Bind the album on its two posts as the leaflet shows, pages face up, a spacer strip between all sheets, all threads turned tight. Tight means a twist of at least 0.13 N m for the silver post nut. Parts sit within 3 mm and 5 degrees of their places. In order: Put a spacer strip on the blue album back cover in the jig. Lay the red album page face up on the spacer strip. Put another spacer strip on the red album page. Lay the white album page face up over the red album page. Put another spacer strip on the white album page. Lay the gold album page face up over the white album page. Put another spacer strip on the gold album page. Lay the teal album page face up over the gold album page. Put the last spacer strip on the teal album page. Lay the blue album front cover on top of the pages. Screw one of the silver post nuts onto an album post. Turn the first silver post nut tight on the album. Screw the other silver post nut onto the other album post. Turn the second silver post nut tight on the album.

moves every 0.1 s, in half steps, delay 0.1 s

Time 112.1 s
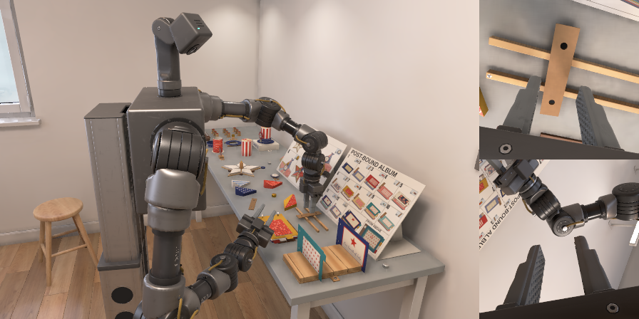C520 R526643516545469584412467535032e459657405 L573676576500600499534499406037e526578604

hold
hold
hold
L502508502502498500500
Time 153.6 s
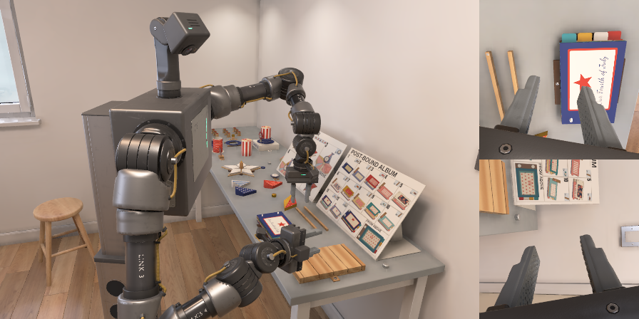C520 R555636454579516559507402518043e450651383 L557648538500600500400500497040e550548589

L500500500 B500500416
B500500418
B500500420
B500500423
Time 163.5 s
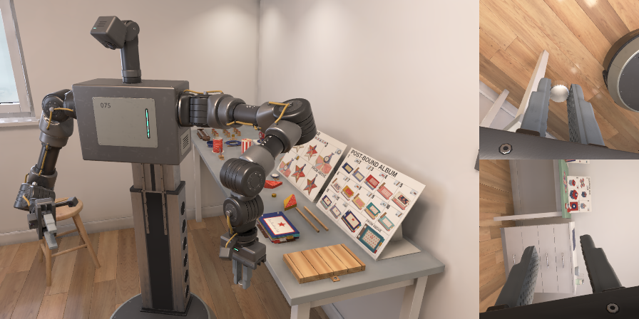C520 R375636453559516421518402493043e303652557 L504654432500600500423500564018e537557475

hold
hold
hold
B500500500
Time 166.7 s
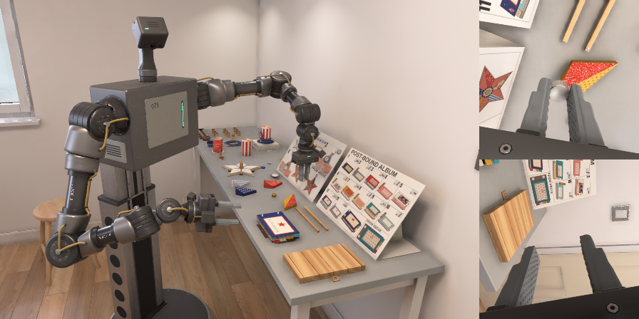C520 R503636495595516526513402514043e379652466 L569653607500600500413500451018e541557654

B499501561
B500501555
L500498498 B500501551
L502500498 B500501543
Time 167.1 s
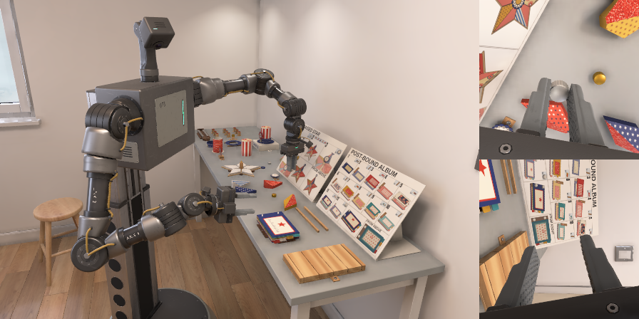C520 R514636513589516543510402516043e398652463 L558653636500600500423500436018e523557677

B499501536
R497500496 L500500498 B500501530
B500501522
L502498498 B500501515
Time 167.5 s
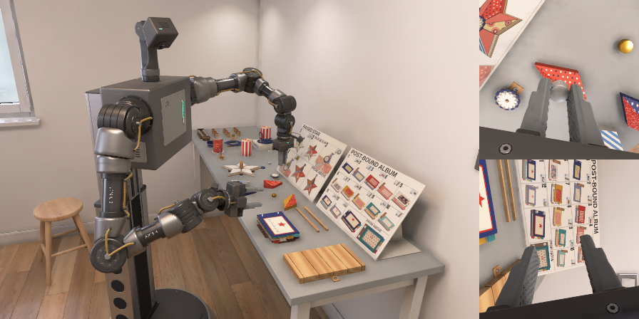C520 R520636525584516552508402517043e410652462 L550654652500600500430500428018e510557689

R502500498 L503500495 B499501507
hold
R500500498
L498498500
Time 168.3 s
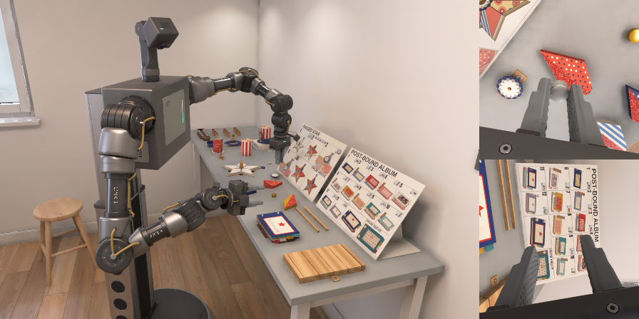C520 R521636528582516555508402517043e412652462 L548654656500600500432500426018e507557691

L492506451500476500500
L488514413500458500500
L485518385500444500500
L483520367500436500500
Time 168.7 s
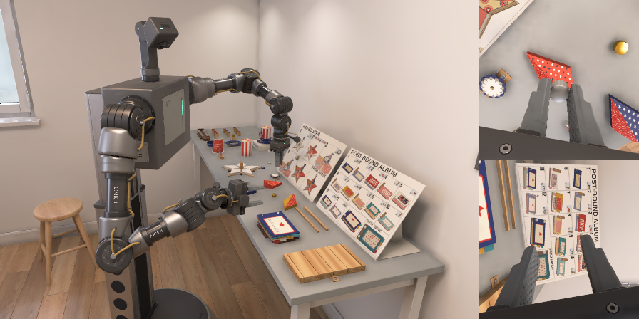C520 R521636528582516555508402517043e412652462 L546655647500600500444500417018e510558687

L481520357500432500500e559522408
L481520357500432500500e557524399
L479520359500432500500e553524391
L479520359500430500500e544530387
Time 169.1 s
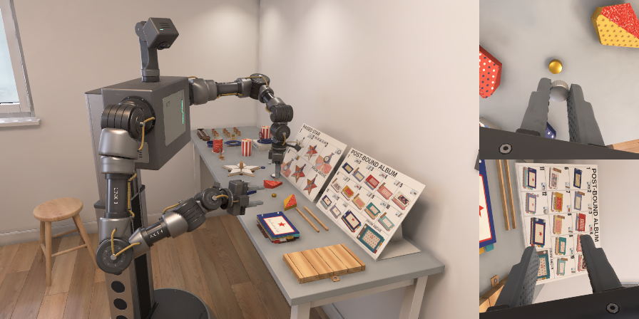C520 R521636528582516555508402517043e413652462 L543659620500600500485500401018e521563670

L481522359500430500500e538530378
L479524359500430500500
L481522359500430498500
L481530367500432498500e512526371
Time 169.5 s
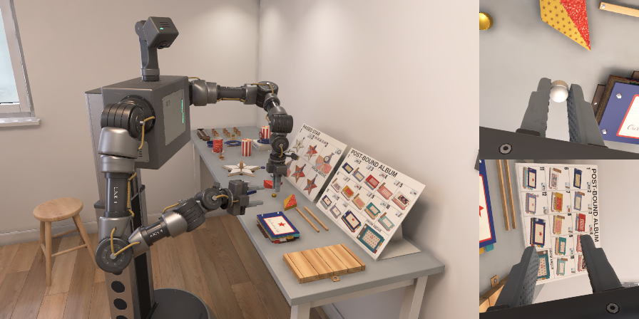C520 R521636528582516555508402517043e412651462 L539663593500600500532501405018e529569646

L484534381498436498500e505522383
L487538415498450500500
L491536447498462500500
L498522478500480500500
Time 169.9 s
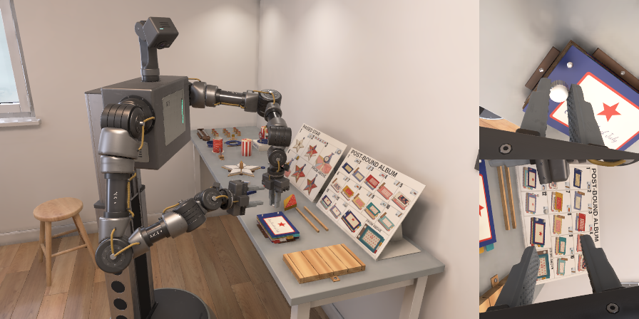C520 R521636528582516555508402517043e412652462 L535670569500600500568500427018e530575624

hold
hold
L500500500
hold
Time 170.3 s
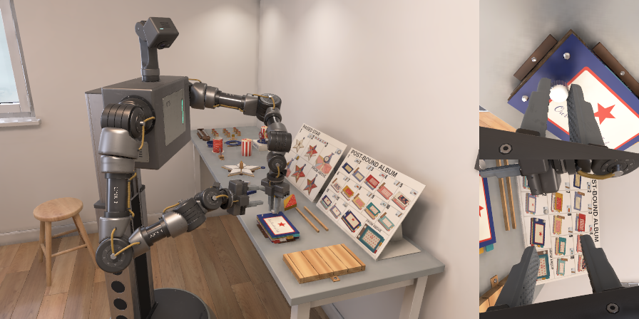C520 R521636528582516555508402517043e412652462 L535673566500600500574500433018e529577620

L505500505
L511500514
L521502524
L529506531
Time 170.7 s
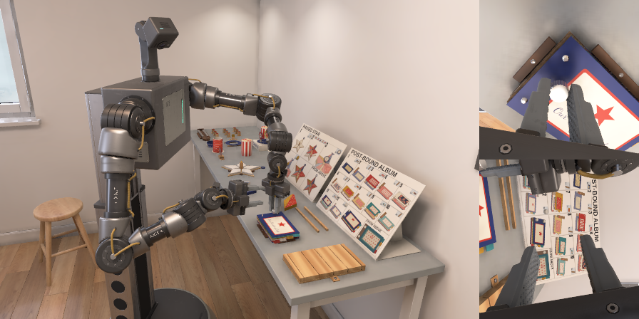C520 R521636528582516555508402517043e412652462 L536673567500600500574500433018e529577621

L529508531
L519508521500500498500
L508510511
L501510504
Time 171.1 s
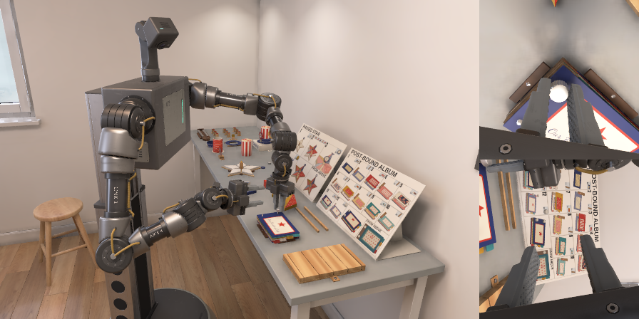C520 R521636528582516555508402517043e412652462 L541674573500600500574500433018e530578625

L500510500
L500508500
hold
hold
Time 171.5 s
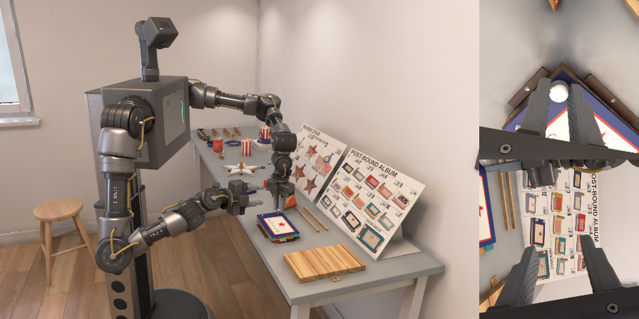C520 R520636528582516555507402517043e412652462 L541675573501600500574500433018e530578626

hold
hold
L500506500
L500504500
L498502500
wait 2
L500502500
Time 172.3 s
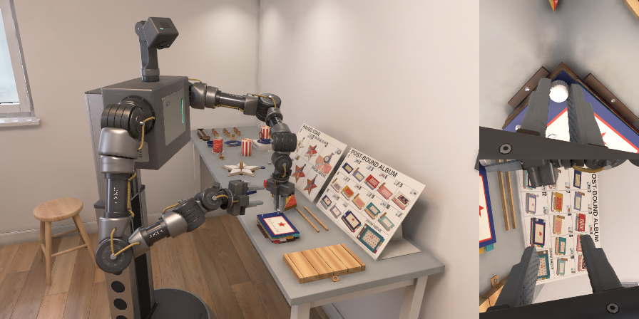C520 R521636528582516555507402517043e412652462 L541675573500600500574500433018e530578626

hold
L498502500
L496502499
L498502500
L499502504
L501502504
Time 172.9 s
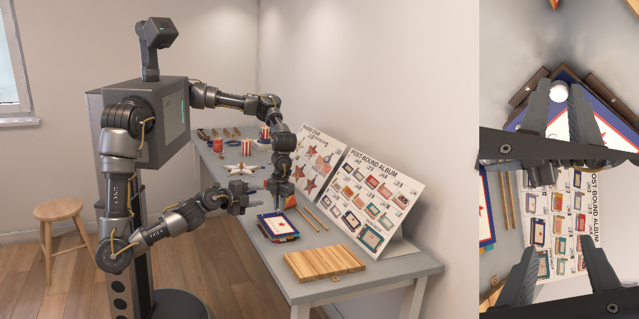C520 R521636528582516555508402517043e412652462 L541675573501600500574499433018e530578626

L502502502
L504502497
L504502497
L504502497
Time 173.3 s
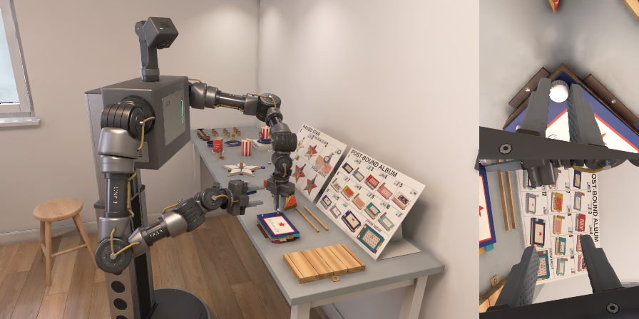C520 R521636528582516555507402517043e412652462 L541675573500600500574500433018e530579626

L501502496
L499502494
hold
L498502498
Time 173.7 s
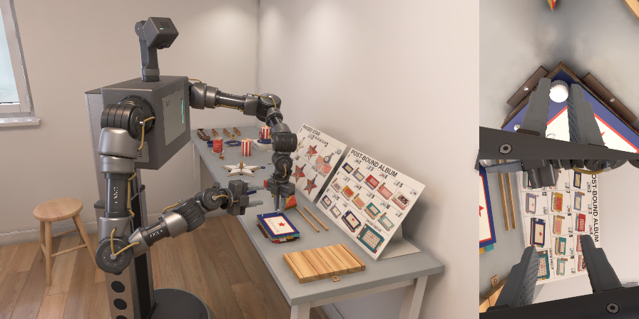C520 R521636528582516555508402517043e412652462 L541675573500600500574500433018e530579625

L496502501
L495502503
L495502503
L497502505
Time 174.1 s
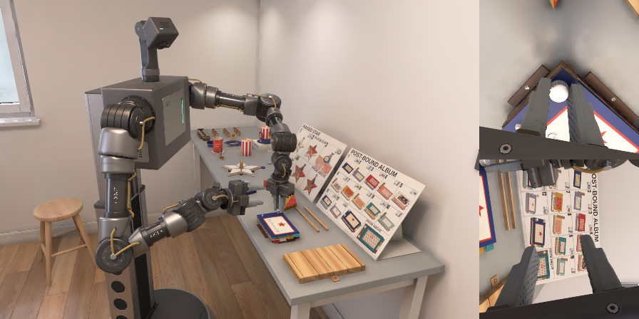C520 R521636528582516555508402517043e412652462 L541675573501600500574499433018e530579626

L497502505
L499502506
L501502504
L505502503
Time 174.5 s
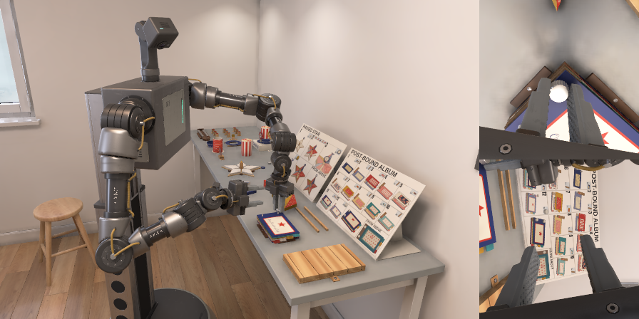C520 R521636528582516555508402517043e412652462 L541675573501600500574499433018e530579626

hold
L504502501
L504502499
L506502499
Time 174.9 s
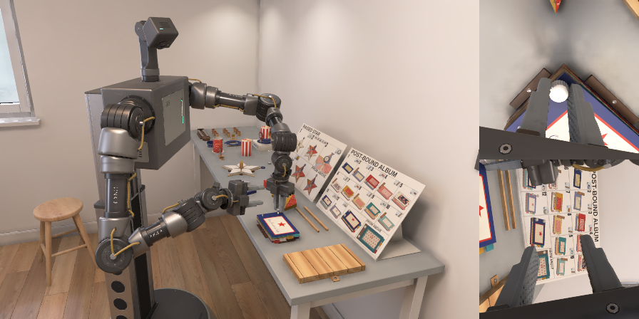C520 R521636528582516555507402517043e412652462 L541675574500600500574500433018e530579627

hold
L504502497
L503502495
L503500495
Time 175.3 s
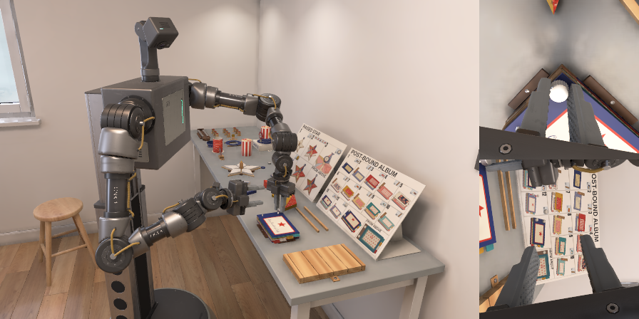C520 R521636528582516555507402517043e412652462 L542675573500600500574500433018e530579626

L501502496
L501502496
L499502496
L497502496
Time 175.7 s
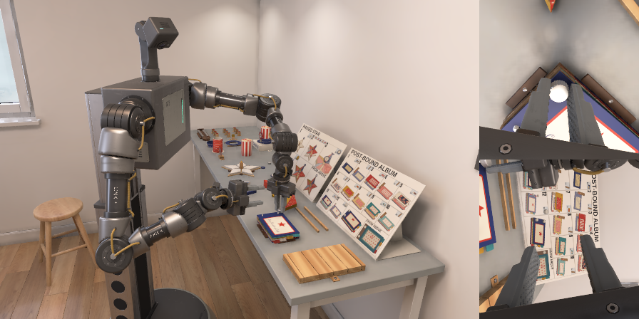C520 R521636528582516555508402517043e412652462 L542675573500600500574500433018e530579625

L495502497
L495502497
hold
L496502499
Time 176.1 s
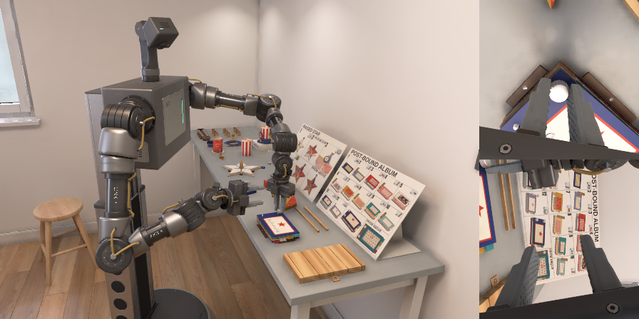C520 R521636528582516555508402517043e412652462 L542675572501600500574500433018e530579625

L494502501
L494502501
hold
L496502503
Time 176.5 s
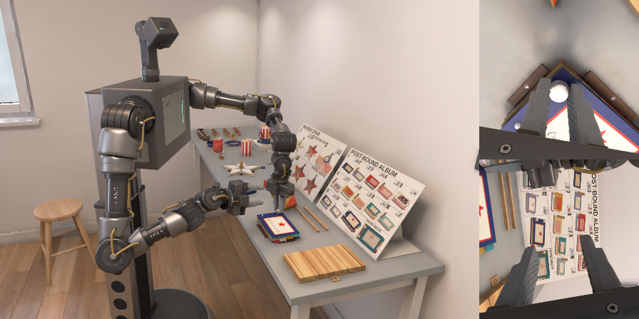C520 R521636528582516555508402517043e412652462 L541675572501600500574499433018e530579625

L497502505
L497500505
L498500500
L500502498
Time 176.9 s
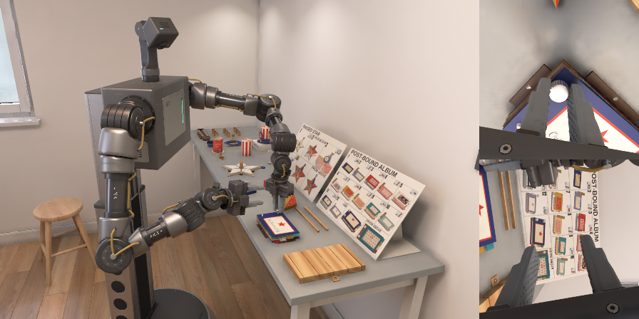C520 R521636528582516555508402517043e412652462 L540675573501600500574499433018e530579626

hold
L500504500
hold
L500502500
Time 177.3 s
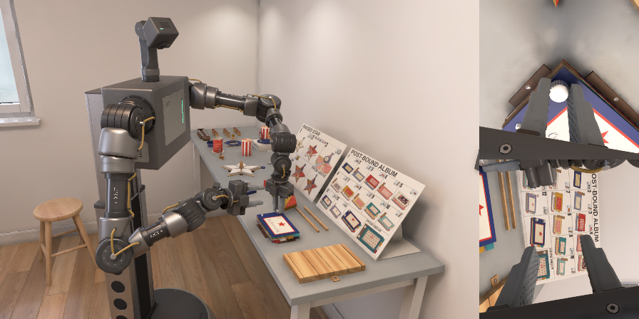C520 R521636528582516555508402517043e412652462 L540676572500600500574500433018e529579625

L500504500
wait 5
L500502500
hold
hold
hold
L500500500
hold
L500502500
hold
hold
hold
L498502500
hold
L500502502
hold
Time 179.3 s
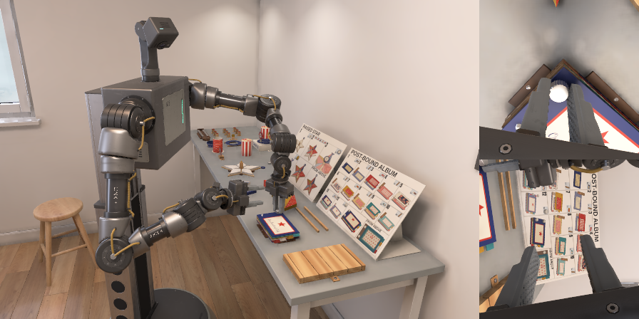C520 R521636528582516555508402517043e412652462 L540676572500600500574500433018e529579625

L502502502
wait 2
L504502499
L504502497
L502502498
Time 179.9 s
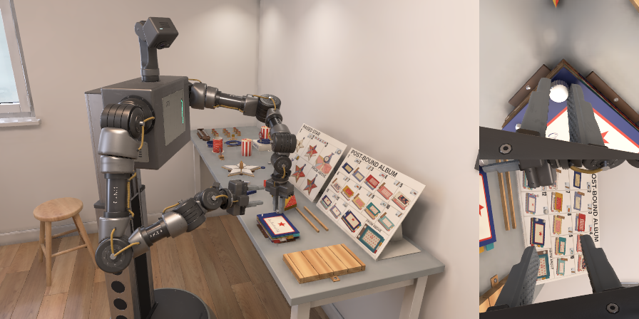C520 R520636528582516555507402517043e412652462 L540676572500600500574500433018e529579625

L497502496
hold
hold
L496500499
L494500499
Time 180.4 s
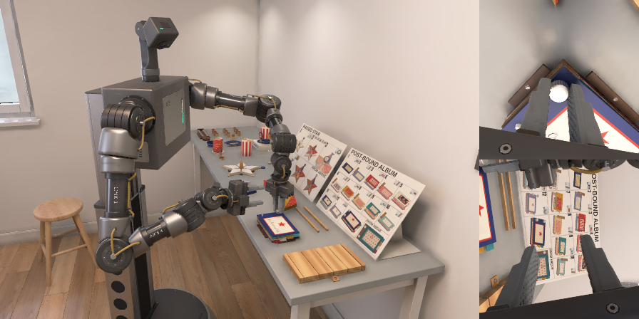C520 R521636528582516555508402517043e412652462 L540676572501600500574500433018e529579625

L494502501
L496502501
L496502503
L498500502500498500500
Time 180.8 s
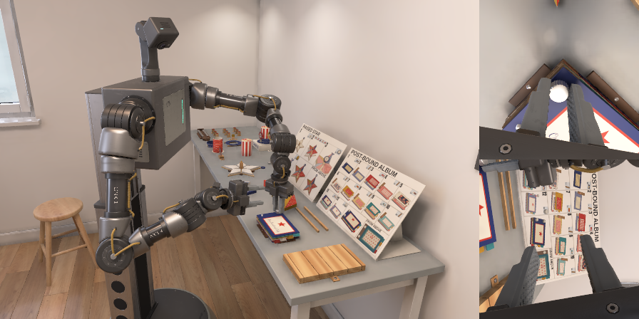C520 R521636528582516555508402517043e412652462 L540676572501600500574500433018e529579625

L500502502
hold
L502502502
hold
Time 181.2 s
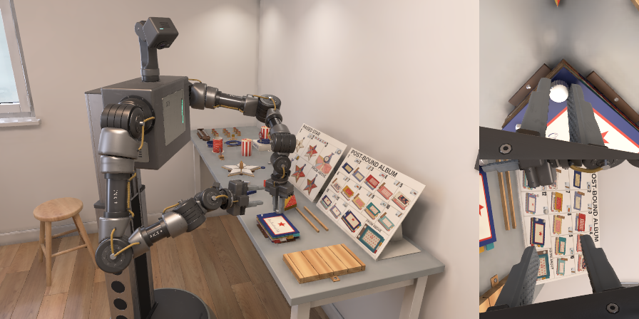C520 R520636528582516555507402517043e412652462 L540676572501600500575500433018e529580626

L502502500
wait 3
L502500502
L505502503
L507502503
hold
L506500501
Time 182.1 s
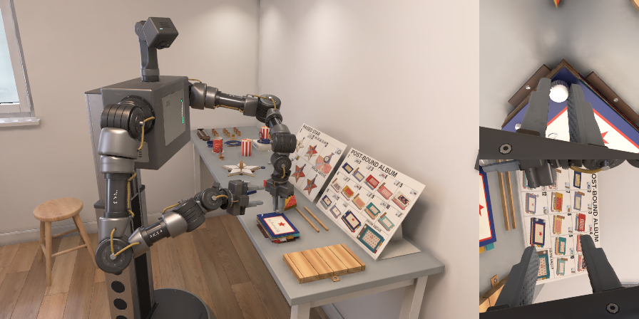C520 R520636528582516555507402517043e412652462 L540676572500600500575500433018e529580625

L506502501
L508502500
L500500500500500500500
hold
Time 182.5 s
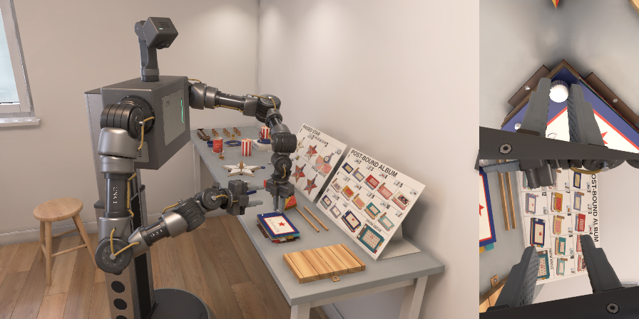C520 R520636528582516555507402517043e412652462 L541676573500600500574500433018e529580625

hold
hold
hold
L500500500500500500507
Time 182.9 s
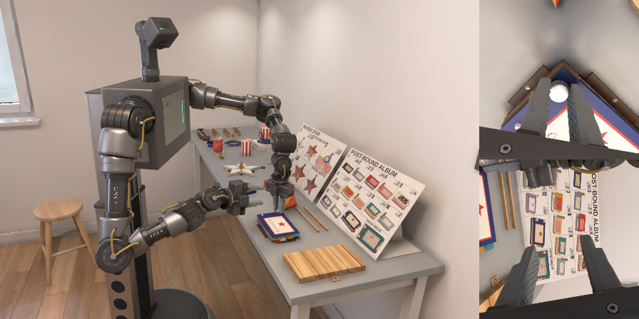C520 R521636528582516555508402517043e412652462 L541676573500600500574500433018e529580625

hold
hold
L500500500500530500500
L500500500500572500500
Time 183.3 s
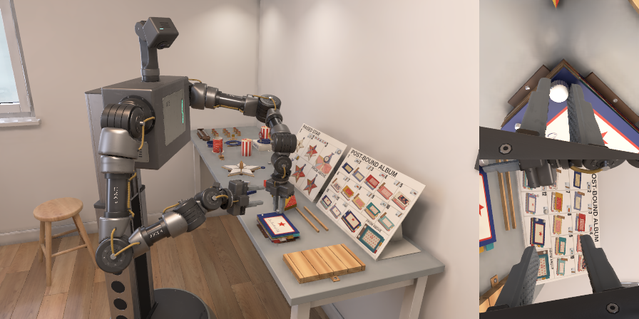C520 R521636528582516555508402517043e412652462 L541676573500600500574500433019e529580625

L500500500500604500500
L500500500500612500500
L500500500500612500500e503470485
L500500500500612500500
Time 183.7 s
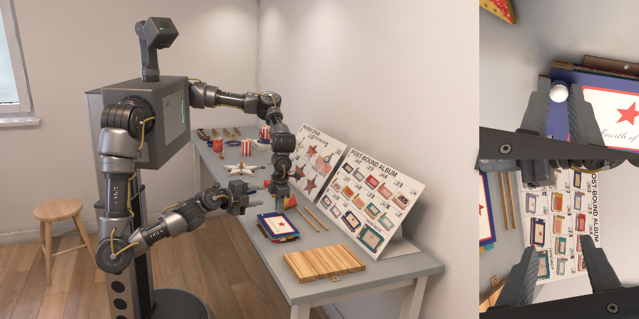C520 R521636528582516555508402517043e412652462 L541676572500600500515500401019e530576624

L500500502500612500500
L500500502500612500500
L500500502502614500500
L500500502502614500500
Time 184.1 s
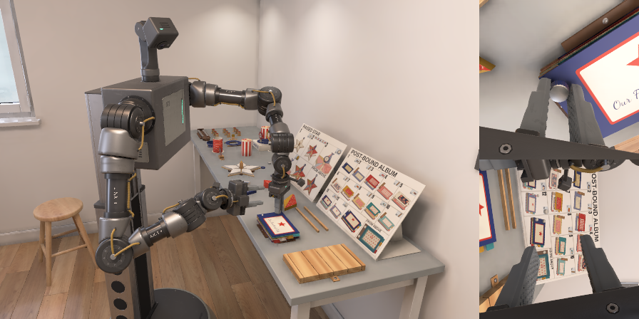C520 R521636528582516555508402517043e412652462 L541676572500600500443500418019e530571621

L500500502500612500500e500484490
L500500502500612500500
L500500502500612500500e501496496
L501500504500614500500e499502504
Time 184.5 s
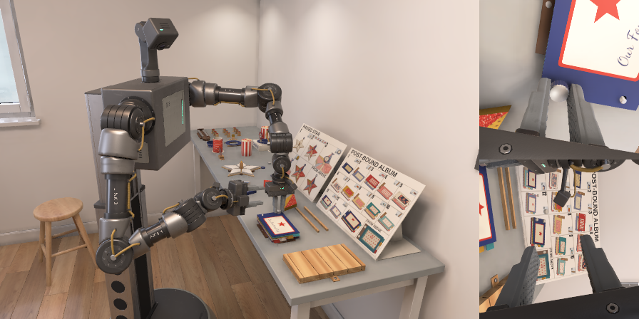C520 R521636528582516555508402517043e413652462 L541676572500600500402500481019e530567619

L503500504500612500500e500502502
L503500504500612500500e502504500
L503500504502612498500
L503500504502614498500
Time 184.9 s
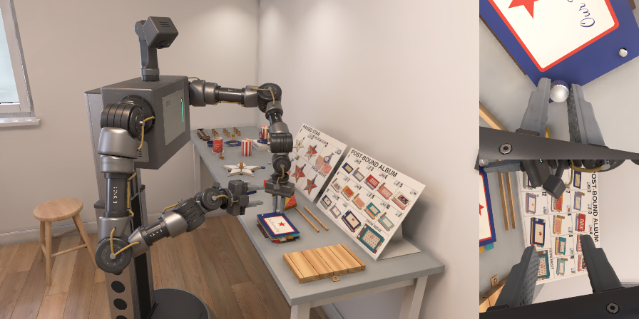C520 R520636528582516555507402517043e412651462 L540676572500600500416500554019e530567619

L502500502502612500500
L502500502502612500500
L502500502500582500500
L502498502500542500500
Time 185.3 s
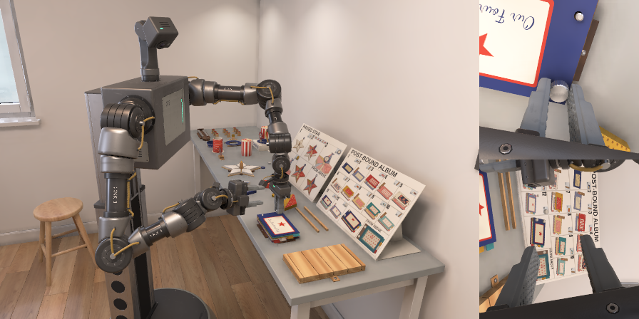C520 R520636528582516555507402517043e412652462 L540676572500600500476500597019e530563615

hold
hold
hold
L504500501500498498510
L504500501500500498509
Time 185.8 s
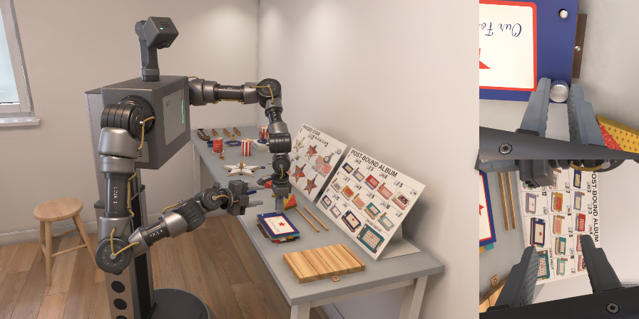C520 R521636528582516555508402517043e412652462 L540676572500600500486500599019e530562614

hold
hold
L500498500500486500500
L498498500500446500500
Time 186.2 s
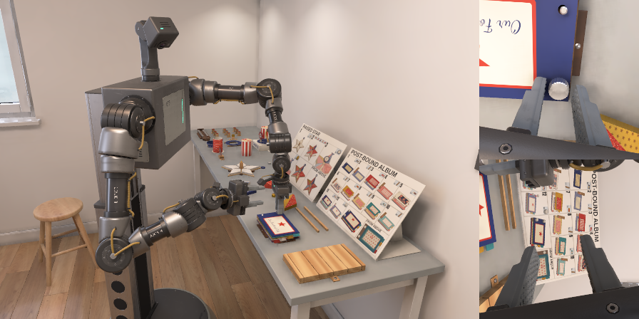C520 R521636528582516555508402517043e412651462 L541676573500600500486500599028e530562614

L498500500500408500500
L498502500500388500500
L500500500500384500500
L500500500500384500500
